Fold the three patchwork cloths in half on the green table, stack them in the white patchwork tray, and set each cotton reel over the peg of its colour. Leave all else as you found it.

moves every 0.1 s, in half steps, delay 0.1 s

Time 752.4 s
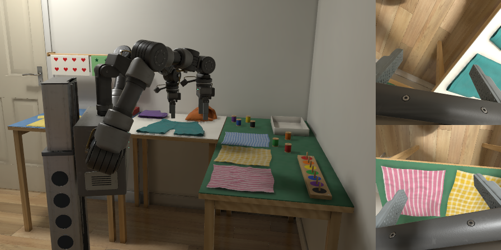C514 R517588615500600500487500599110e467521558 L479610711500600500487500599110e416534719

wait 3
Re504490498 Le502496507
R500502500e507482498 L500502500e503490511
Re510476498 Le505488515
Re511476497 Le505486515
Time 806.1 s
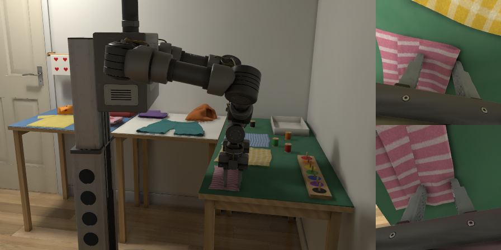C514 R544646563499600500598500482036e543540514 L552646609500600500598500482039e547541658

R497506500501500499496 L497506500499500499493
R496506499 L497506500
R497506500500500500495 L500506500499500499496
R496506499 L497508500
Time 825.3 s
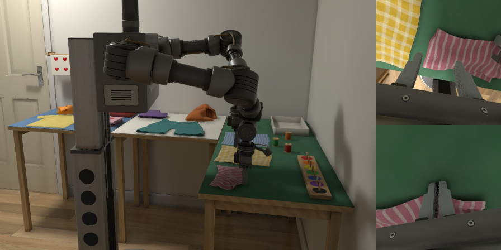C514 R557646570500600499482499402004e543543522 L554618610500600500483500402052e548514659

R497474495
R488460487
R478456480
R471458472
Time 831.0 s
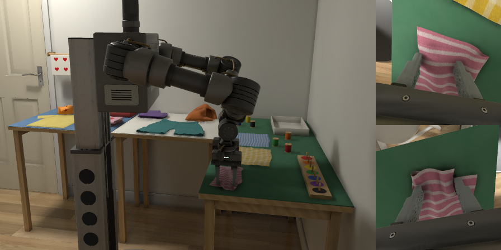C514 R538644564500600500402500518052e540548510 L542644608500600500598500483052e547543659

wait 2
R500502500 L500502500
R500504500 L500504500
R500506500 L500506500
R500506500
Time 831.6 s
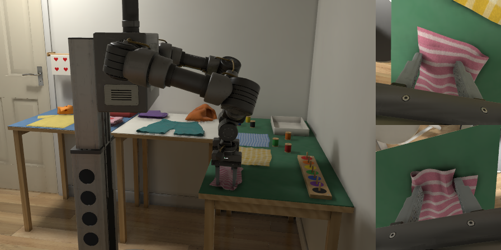C514 R538645564500600500402500518052e540549510 L542645608500600500598500483052e546543659

R500506500 L500504500
R499506501 L500506500
L500506500
R500504500 L500506500
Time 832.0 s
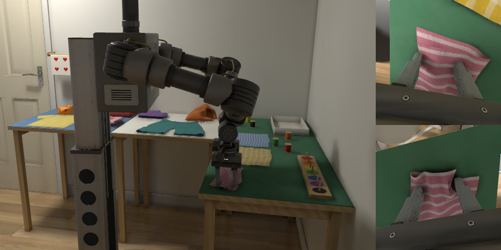C514 R538646564500600500402500518052e540549510 L542646608500600500598500483052e546544659

R500506500
R500508500
hold
R500506500501500501496 L500506500500500500495
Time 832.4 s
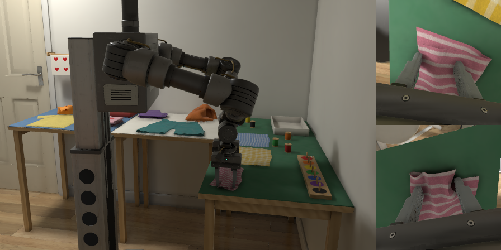C514 R538646564501600500402501518052e540550510 L542646608500600500598500483052e546544659

R501506499
R501506499501500501490 L503506500500500500490
R504504498 L506506500
R504504498499500501497 L507504498499500499496
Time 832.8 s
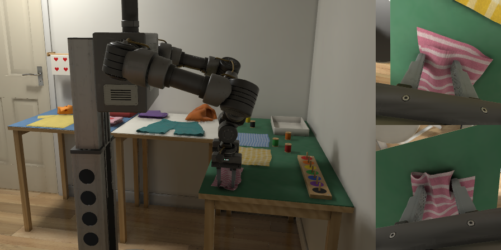C514 R538646564501600500402501518042e540550510 L541646608500600500598500482043e546544659

R504506498 L508504500
R504506498499500501496 L508504500500500497495
L508506500
R504504498501500501495 L508506500501500499496
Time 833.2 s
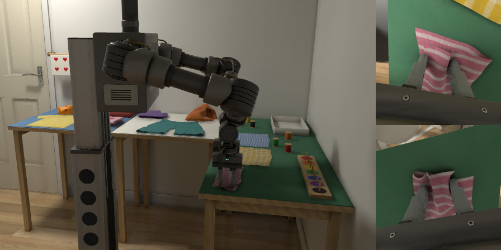C514 R539646564500600500402500518036e540550510 L542646607500600500598500482035e546544659

R506504500 L510504498
R504506498501500501496 L510504498500500500495
R506506500 L510506498
R504506498500500500496 L508504500499500499495
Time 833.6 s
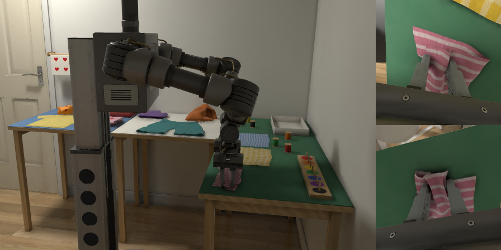C514 R540646564500600500402500518027e540549510 L543646607499600500598501482028e546544658

R504504498
R504504498499500501495 L507506501500500497496
R507506498 L506506500
R507506498501500501495 L508504500501500499495
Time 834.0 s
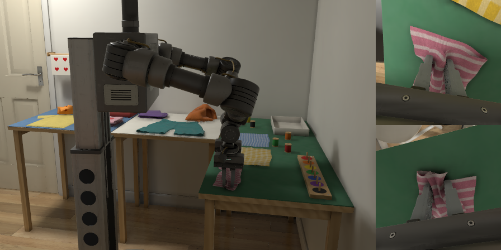C514 R541646564500600500402500518020e540549510 L544646607500600500598500482020e546544658

hold
R505504497500500500494 L508506500500498500495
R507506498 L508506500
R507506498499500501494 L508506500500500500494
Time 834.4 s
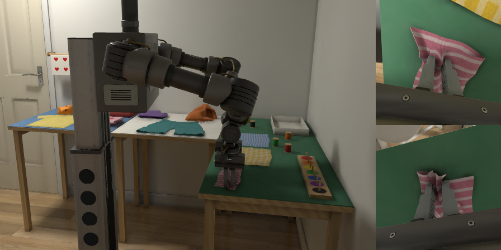C514 R541646564500600500402500518013e540549510 L545646607500600500598500483013e546544658

R508506497500500500494 L511506499501500499494
R511506497 L513506498
hold
L510506498499500499500
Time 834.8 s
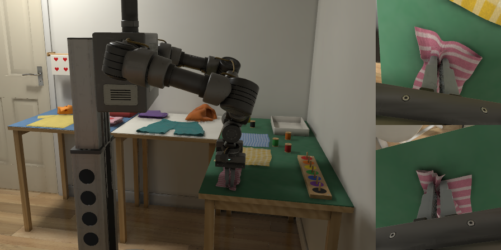C514 R542645564500600500402500517007e540549509 L545646607500600501598501482006e546544658

L508504500499500499490
hold
L506506500
R505504497
hold
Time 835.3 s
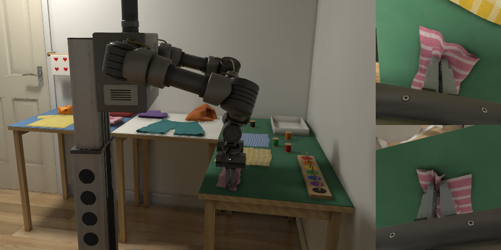C514 R542645564500600501402500517007e540549509 L546646607500600500598500482002e546544658

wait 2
R503494497 L503494503
R500482497 L503480503
R499468499499502501490 L503466503
R494458500 L501458501
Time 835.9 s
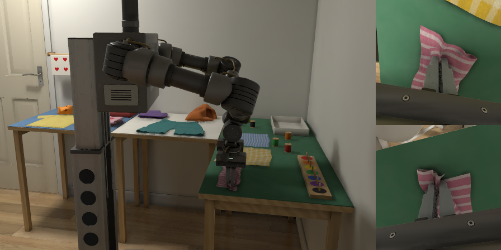C514 R542643563500600500402500517005e541547509 L547644607500600500598500482002e547541659

R492454500e510456504 L499454501
R492454500e512444508 L499454501
R493454502 L499454501
R492456500 L500454503
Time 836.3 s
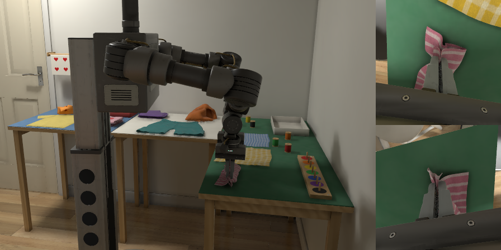C514 R541635563500600500402500518004e543538509 L546635607500600500598500482002e548535660

R492456500 L499454504
R490454499e504456504 L497454503
R492454500e506438508 L495456503
R492456500 L497456503
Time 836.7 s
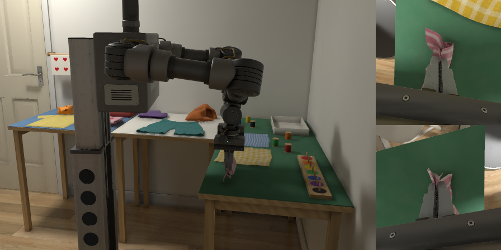C514 R539626563500600500402500518004e543529509 L546626608500600500598500482002e548529662

R492466500 L497466503
R494474500500500500500 L499474501
R496486499 L499486501
L500494500
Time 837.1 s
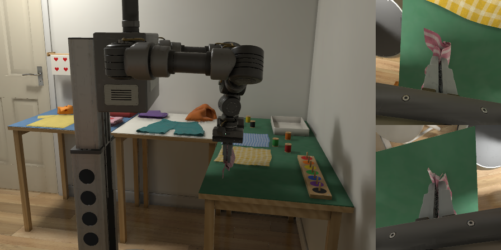C514 R538620564500600500402500518004e544524510 L546620608500600500598500482002e548525663

hold
hold
hold
hold
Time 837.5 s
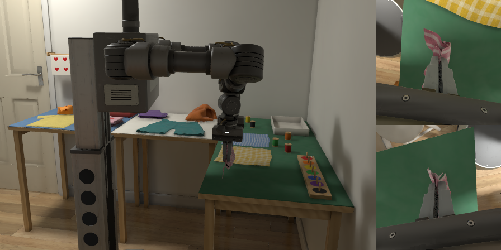C514 R538620564500600500402500518004e544524510 L546620608500600500598500482002e548525663

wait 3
R500506500 L500506500
R500514500 L500514500
R503524500 L501524499
R503530500 L501530499e501516490
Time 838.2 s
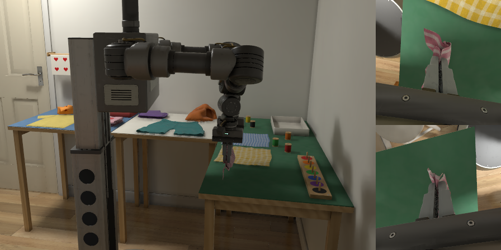C514 R538622564500600500402500518004e544526510 L546622608500600500598500482002e548527663

R501534501 L503532500
R500534500 L503532500
R503532500 L504532498
R504532498 L504534498
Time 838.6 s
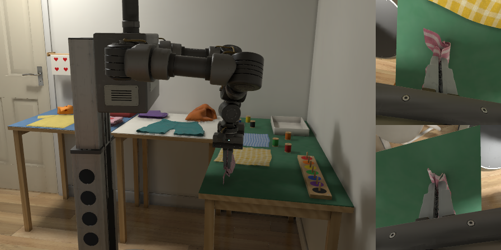C514 R539628564500600500402500518004e544531510 L546628608500600500598500482002e548531661

R510530498 L507532498
R514528496 L513528498
R515528498 L514528496
R517528499 L515526498
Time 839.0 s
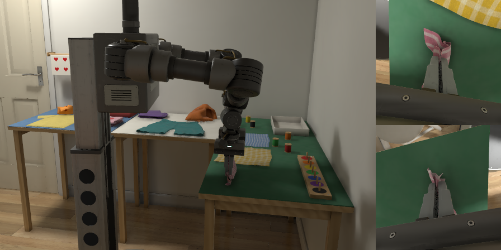C514 R541634563500600500402500518004e543535510 L549634607500600500598500482002e548535660

R514530499 L510528498
R510530498 L506530500
R504530498e498516506 L500532500
R501530499 L497532500
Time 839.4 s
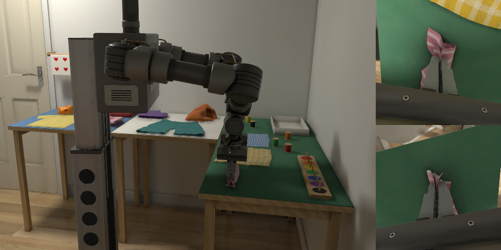C514 R543640563500600500402500518004e543539511 L550640607500600500598500482002e547539659

R500524500 L497526500
R500518500 L497518500
L499510499
R500504500 L497506500
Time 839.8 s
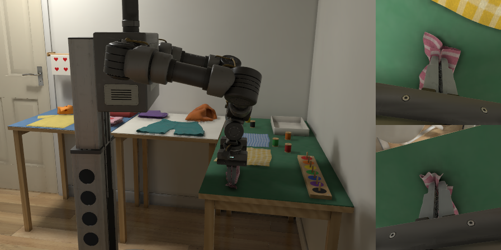C514 R543643563500600500402500518004e542541511 L550643607500600500598500482002e547542659

hold
hold
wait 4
R500494500500498500540 L500494503501500501540
R497482500 L497484503501500501540
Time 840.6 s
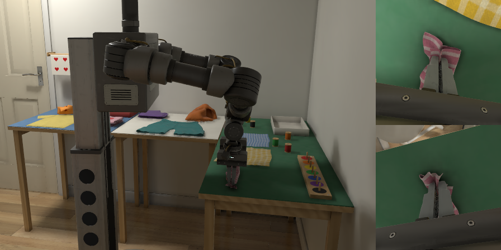C514 R543643563500600500402500518004e542541511 L549643607500600500598500482002e547541659

R497470500 L497472503500500500540
R493462502 L496464502500500500540
R492460500 L495458503
R489460501 L493458502
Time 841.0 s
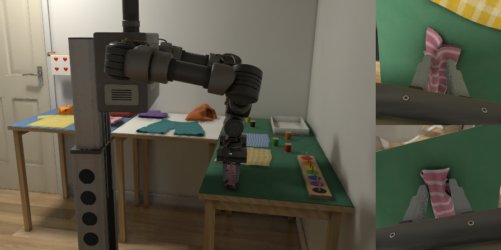C514 R542638563500600500402500517044e543537510 L549638608500600500598500482039e547537660

R489462501 L492460503e503468508
R489462501 L490460505e503466505
R486462501 L489462506
R486460501 L489462506
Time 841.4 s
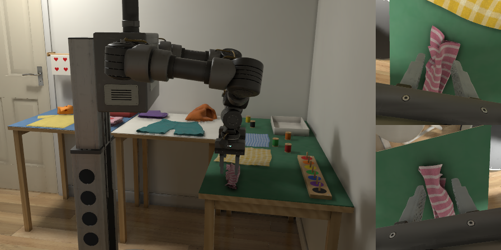C514 R540630563500600500402500517044e543532510 L547630608500600500598500482044e548531662

R484462499 L489462506
R486464501 L490464505
R489470501e502474504 L492470503
R492478500e502476504 L493478502
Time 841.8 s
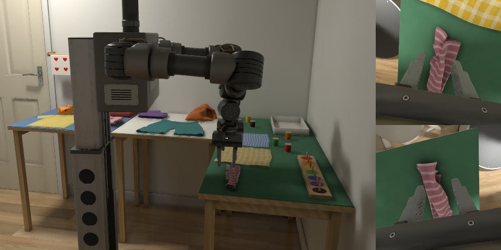C514 R537623563500600500402500517044e544527509 L545623609500600500598500482044e548527664

R496488499
hold
hold
hold
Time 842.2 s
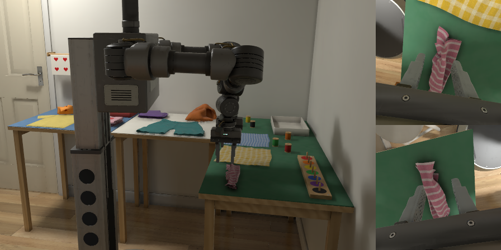C514 R537621563500600500402500517044e544525509 L545621610500600500598500482044e548526664

R501508499 L500508503
R501516496500500500497 L502518507500500500497
R501526493 L502530513
R502534491 L504536514
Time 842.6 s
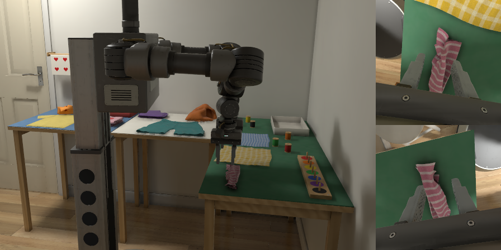C514 R537623562500600500402500517041e544527509 L545624611500600500598500482041e548528665

R504538490 L502540515
R504538490500500500496 L504542517500500500496
R502538489 L504542517
R504536490 L504540517
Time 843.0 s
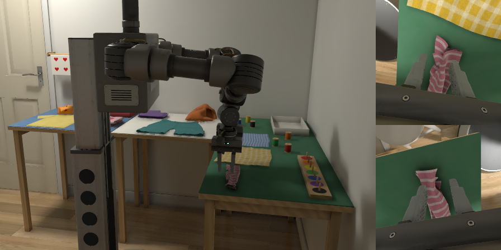C514 R537630561500600500401500517037e543532508 L546631613500600500598500482037e547532666

R502530491 L502532513e496520507
R502520494 L500524508499500499500e498510506
R500510497
R499504499 L500506503
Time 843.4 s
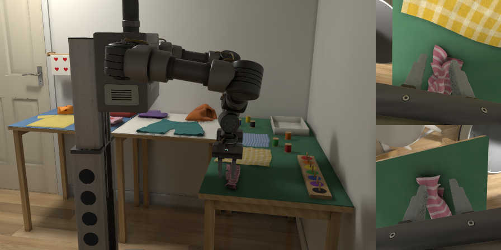C514 R538635559500600500401500517037e542536507 L546637616500600500598500482037e547536668

hold
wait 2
R500506500 L500504500
R500514500 L500512500
R500522500 L500522500
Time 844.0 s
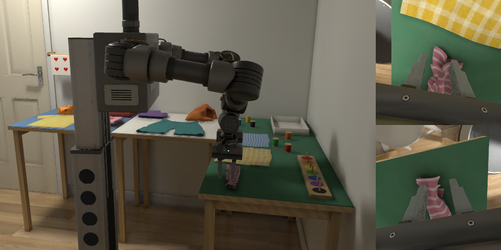C514 R538636559500600500401500517037e542537507 L546637616500600500598500482037e547537668

R500526500 L499526501
R500530500500502500500 L499530501
R497530500 L499528501
R500524500 L500524500
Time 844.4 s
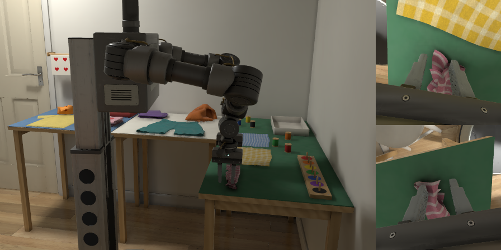C514 R538640559500600500402500518037e542540507 L546642616500600500598500482037e546540668

R500516500 L500518503
R500508500
R500504500
hold
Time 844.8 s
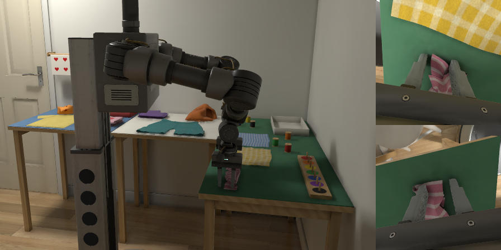C514 R538644559500600500402500518037e541543507 L546646616500600500598500482037e546543668

hold
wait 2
R501500499500500500495 L501500499500500500495
R504500498500500500491 L504500498500500500491
L504500498
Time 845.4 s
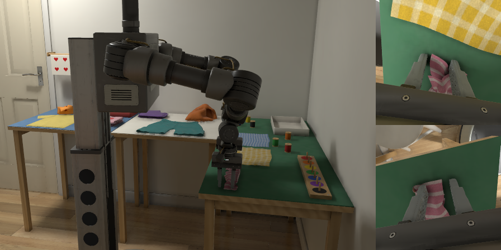C514 R538644559500600500402500518028e541543507 L547645616500600500598500482036e546543667

R506498500500500500496 L504500498500500500488
L504500498
R506500500500500500496 L506500500500500500495
L506500500
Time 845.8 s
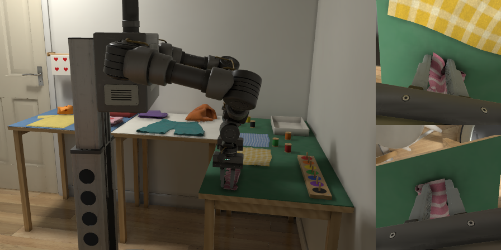C514 R539644559500600500402500518020e541543507 L547646616500600500598500482019e546543667

R504500498500500500495 L504500498500500500496
R504500498 L504500498
R506500500500500500497 L504500498500500500496
hold
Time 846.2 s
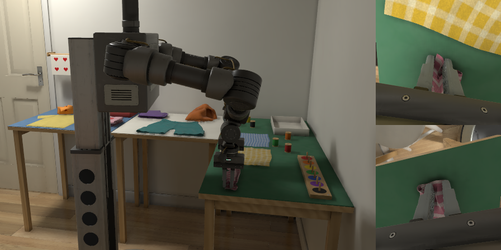C514 R540644559500600500402500518012e541543507 L548646616500600500598500482011e546543667

R503500500500500500494 L504498498500500500494
R507500498500500500494 L508498500500500500494
R510500498 L510500498
hold
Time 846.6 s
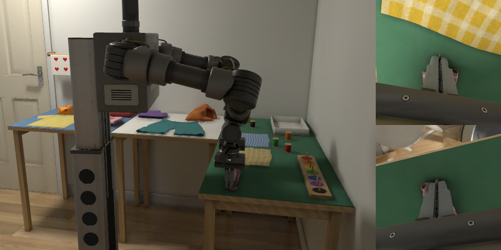C514 R541644558500600500402500518003e541543507 L550645616500600500598500482003e546543666

R503500500 L503500500
hold
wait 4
R500492500 L497500500
R501482501e504480504 L493498502
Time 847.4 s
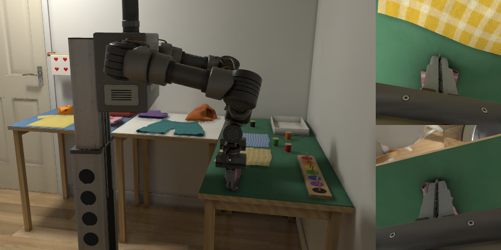C514 R542644558500600500402500518003e541543507 L550645615500600500598500482003e546543666

R503472503 L490496502
R504466501 L486496504
R510464501 L480496504
R517468499 L475496504
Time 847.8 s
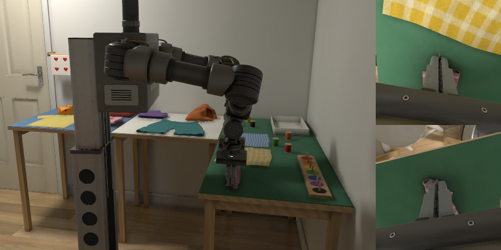C514 R542639559500600500402500518003e542537507 L548645616500600500598500482003e546543667

R527476500500500497500 L475496504
R534482498 L479496503
R535486497 L487498502
R538488496 L492500500
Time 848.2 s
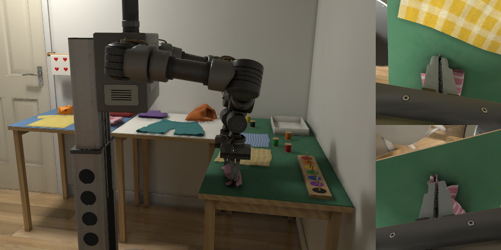C514 R547634558501600500402501518003e543534506 L544644617500600500598500482003e545543669

R537490495 L487500502
R538494496 L478500504
R537500495 L471500506
R537506495 L468500506e500498500
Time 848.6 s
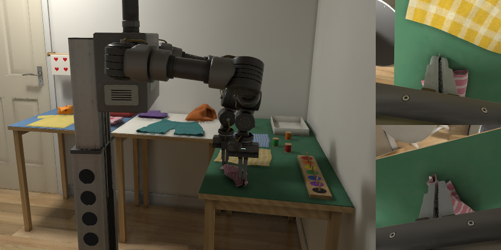C514 R555633557501600500402501518003e543533507 L541644617500600500598500482003e545543669

R535514494 L472500504e500498497
R534518495 L479500503
R532520494 L485502502
R534518495 L489502503
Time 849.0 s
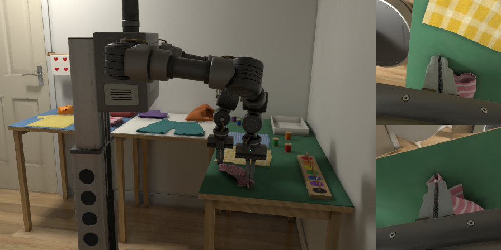C514 R561635557501600500402501518004e543535508 L536644618500600500598500482003e545543670

R534518492 L489502503
R534518492 L489500503
R528516493
R518512498500500500495 L494500500
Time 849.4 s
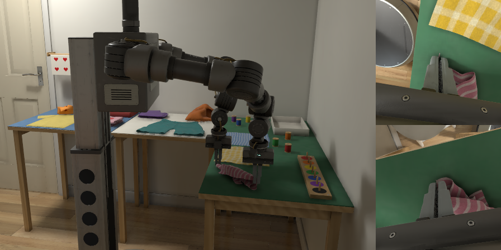C514 R567639555501600500402501518002e543537510 L534644619500600500598500482003e545544670

R510506498
hold
hold
hold
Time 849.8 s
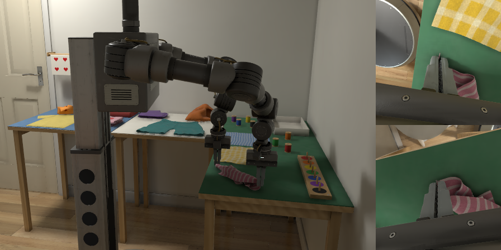C514 R569640555501600500402501518002e543538511 L534645619500600500598500482003e545544670

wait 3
L499490499501500499529
L497478497501500499537
L498464493
L499458489501500501530
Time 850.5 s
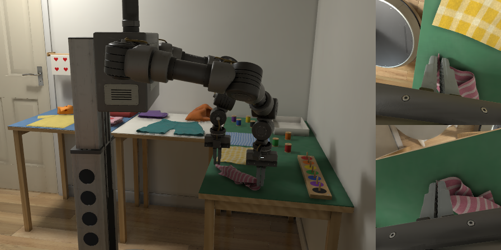C514 R569640555501600500402501518002e543538511 L533642618501600500598499482021e546542669

L502456480
L504460474
L506468466
L506474460
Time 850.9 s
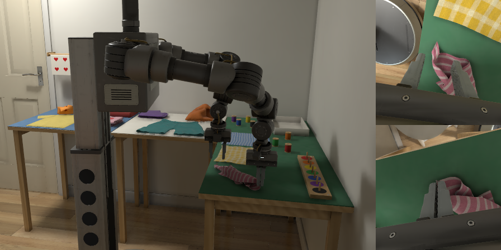C514 R569640555501600500402501518002e543538511 L534634614500600501598500482043e547536665

L507478456
L507480453
L506482454
L506482457
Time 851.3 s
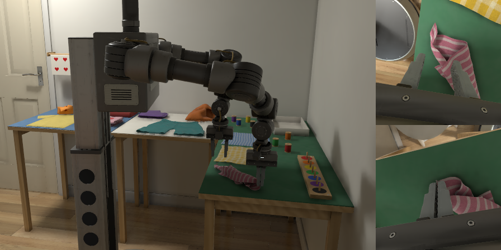C514 R569640555501600500402501518002e543538511 L535630606500600501598500482043e548534657

L505484464
L505488473
L502494486
hold
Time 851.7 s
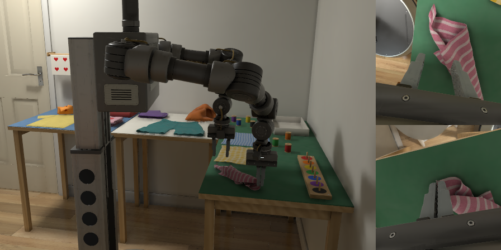C514 R569640555501600500402501518002e543538511 L536627600500600501598500482043e548532652

hold
hold
R497492500
R494482498
R488472495e504476490
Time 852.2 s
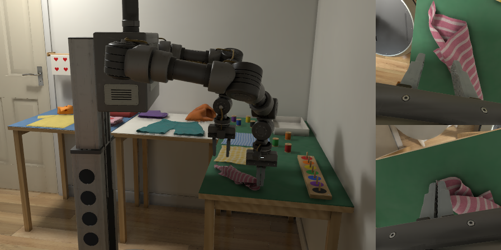C514 R569639555501600500402501518002e543537510 L536627599500600501598500482043e548532652

R484466494 Le501490499
R481462494500498503500
R483462493
R480466490
